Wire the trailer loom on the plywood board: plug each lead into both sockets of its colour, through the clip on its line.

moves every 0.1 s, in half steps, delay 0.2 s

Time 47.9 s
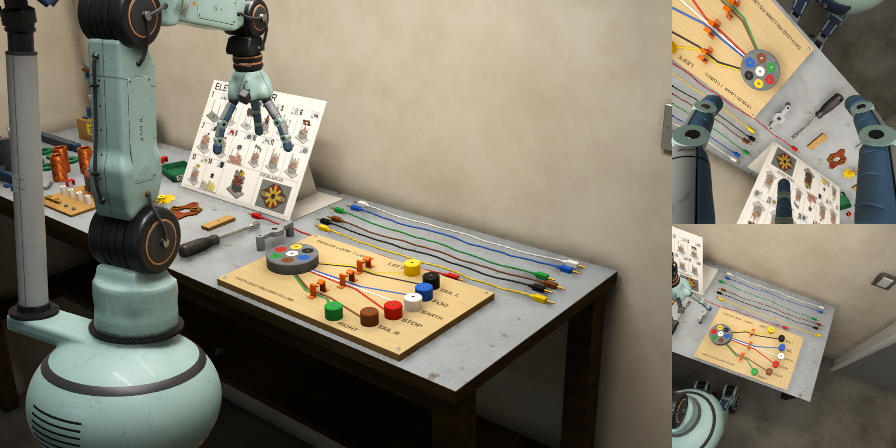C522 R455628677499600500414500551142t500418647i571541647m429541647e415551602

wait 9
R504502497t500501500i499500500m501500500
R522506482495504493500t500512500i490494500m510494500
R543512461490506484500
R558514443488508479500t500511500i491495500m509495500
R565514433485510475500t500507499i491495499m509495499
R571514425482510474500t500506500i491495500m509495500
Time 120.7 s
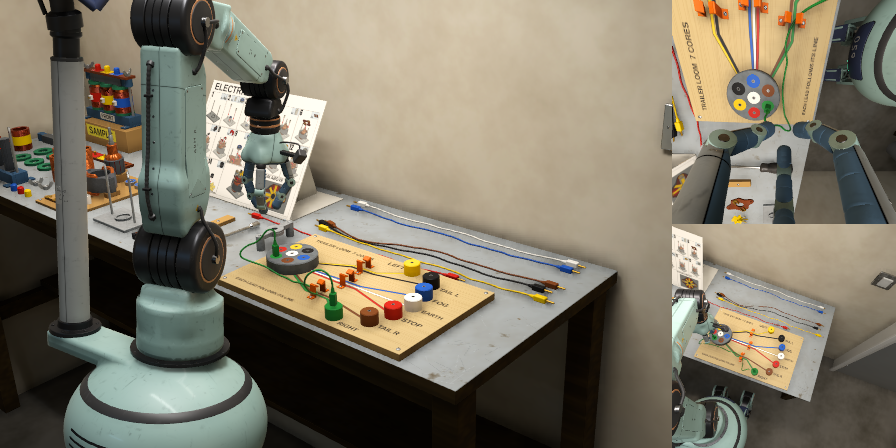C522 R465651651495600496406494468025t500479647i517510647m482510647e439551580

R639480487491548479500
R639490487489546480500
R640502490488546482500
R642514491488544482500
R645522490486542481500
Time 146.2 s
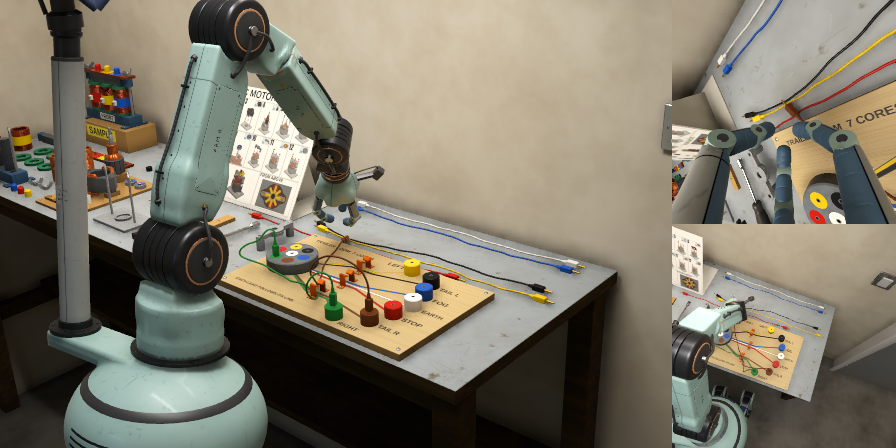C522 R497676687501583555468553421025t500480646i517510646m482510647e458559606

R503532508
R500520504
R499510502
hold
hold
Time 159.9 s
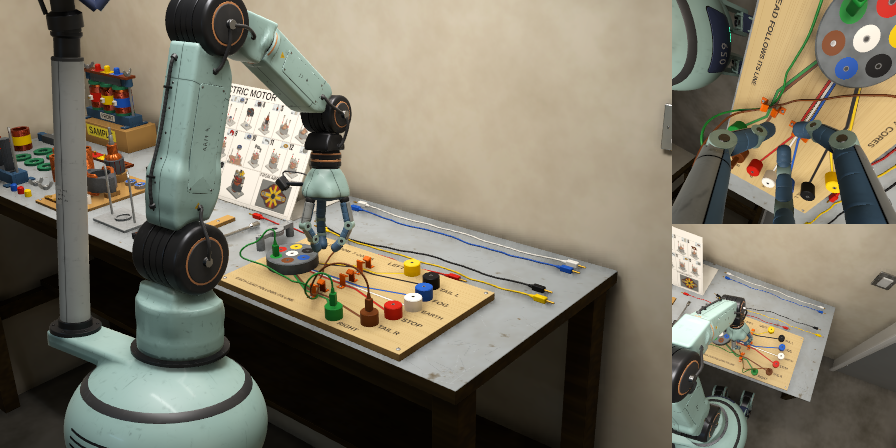C522 R490669637493598481579517560024t500480647i517510647m483510647e450554596

R507494552529590508500
R507502552526588511500
R506508554524586516500
R504512554520584519500
R504514554519584523500
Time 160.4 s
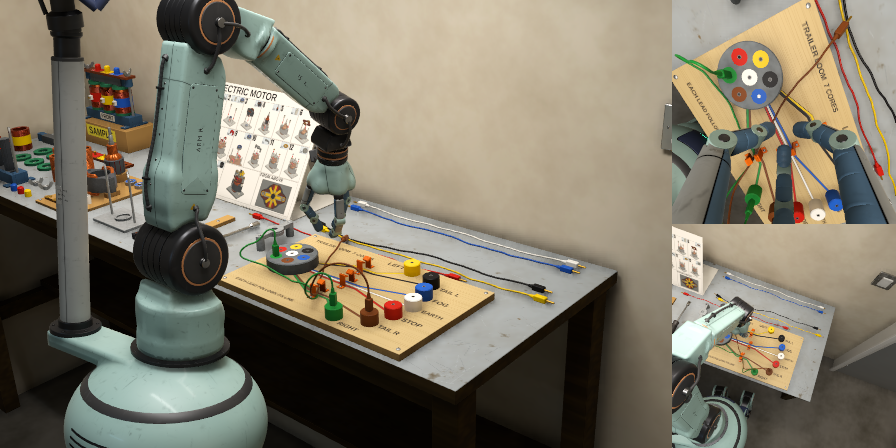C522 R492667653491598517597513481024t500480647i517510647m483510647e448553593

R503514555518582525500
R503514555517582526500
R502514553515580526500
R502514553515578528500
R504514554516576530500
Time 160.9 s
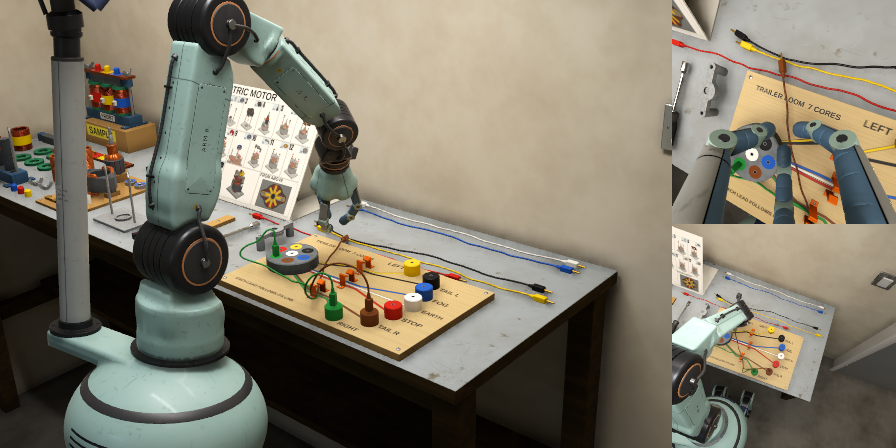C522 R494670668494591540550538422024t500480647i517510647m483510647e452555597

R505514552515574532500
R504514549513570531500
R502516542511558526500
R504518532508542518500
R504524523504526510500
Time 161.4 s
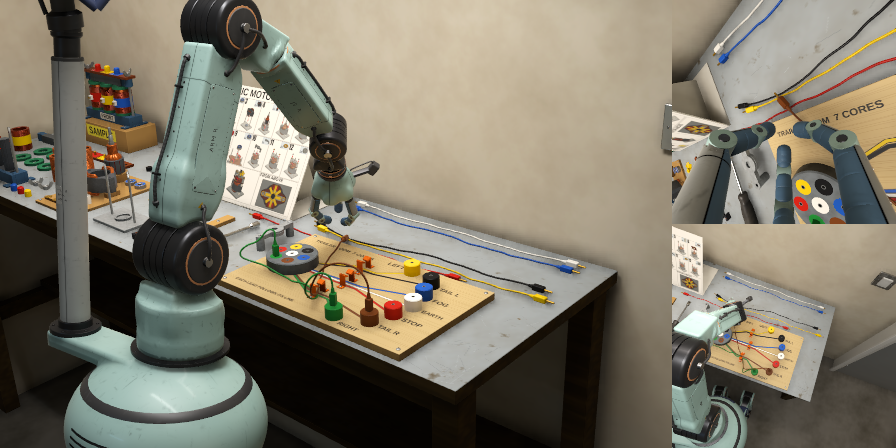C522 R495674683502585553475552418024t500480647i517510647m483510647e456558603

R503526514502510505500
R503526508
R504526506500500500500
R502526505
R502524505
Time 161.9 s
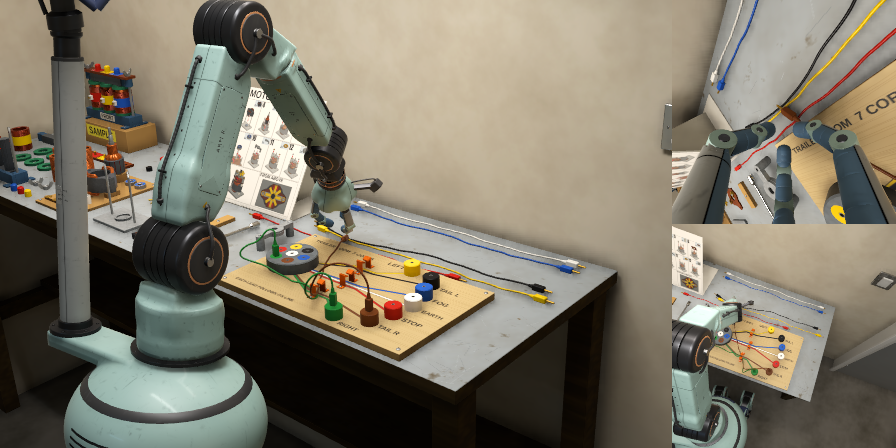C522 R496680689505583555453551427024t500480647i517510647m483510647e459561610

R500516504
R501510503
hold
hold
hold
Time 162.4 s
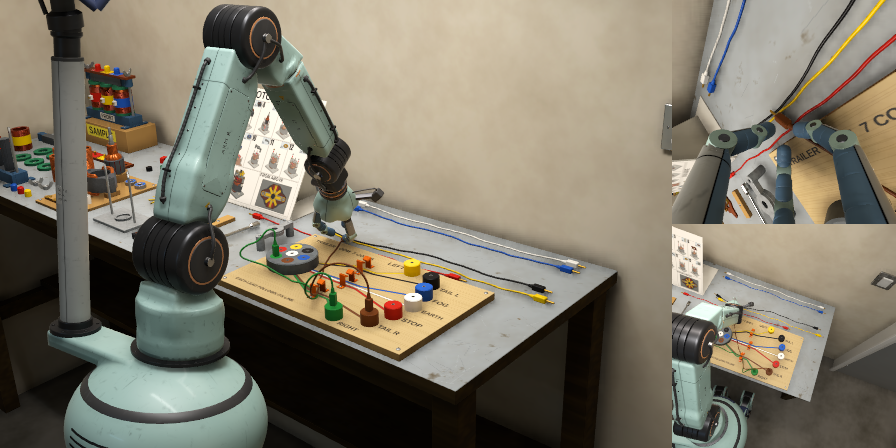C522 R497686690506583555454551427024t500480647i517510647m483510647e462564614

R499502502501498498500
R502504505503496497500
R503504508505494498500
R505504509508492497500
R504506506506492496500
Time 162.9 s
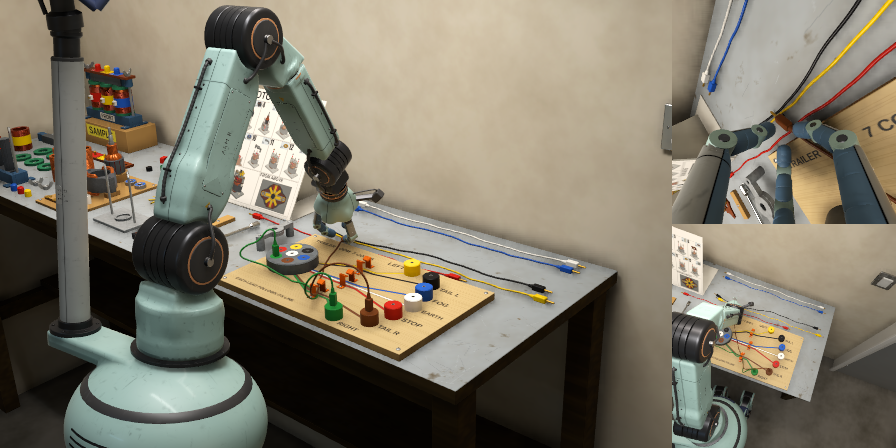C522 R497686691506582556456553427024t500480647i517510647m483510647e462564614

R504506506505492498500
R505504509507492499500
R505504509507492499500
R503504508506492496500
R503504508508492497500
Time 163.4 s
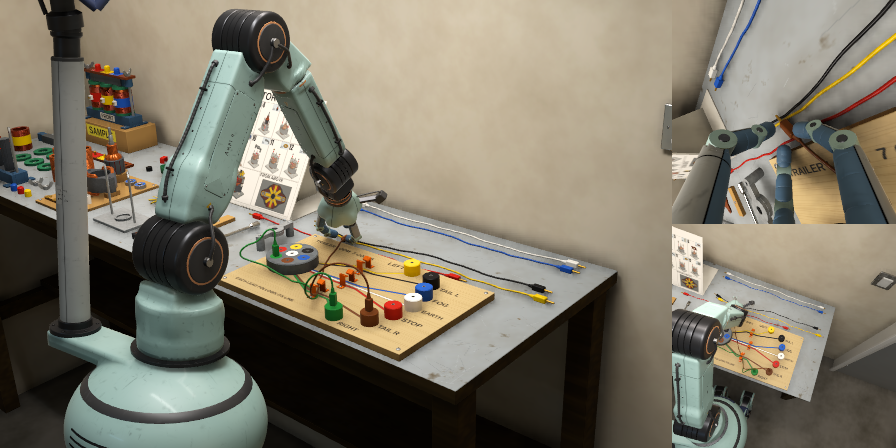C522 R498687693503579562463558428024t500480647i517510647m483510647e465566616

R504506506
R504508502502498501500
R500508500
R500508500
R500506500
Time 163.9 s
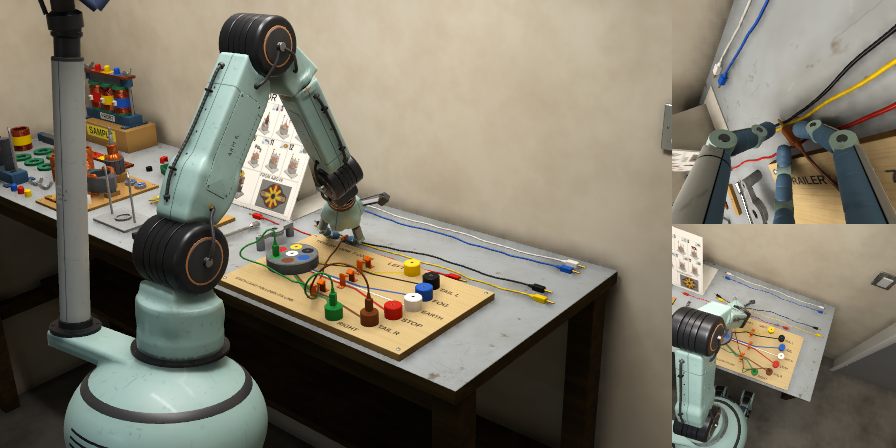C522 R499689695501576565467562428024t500480647i517510647m483510647e468568618

hold
hold
R500502500t500505500i496497500m505499500
R500504500
R500504500t500505500i496497500m505499500
R500504500t500505500i499500500m501502500
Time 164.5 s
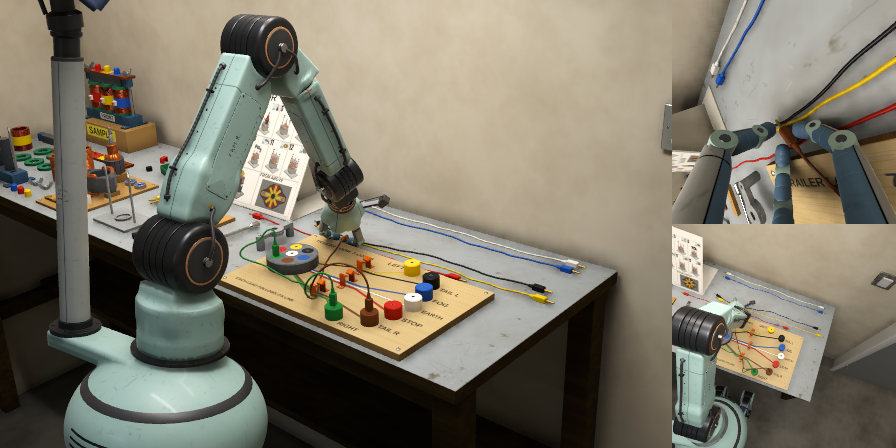C522 R499690695501576565467562429020t500482647i516509647m484508647e468569618

R499506502t500505500
Rt500505500
Rt500502499i497500499m504501499
Rt500505496i491496496m509498496
Rt500509494i486493493m514495493
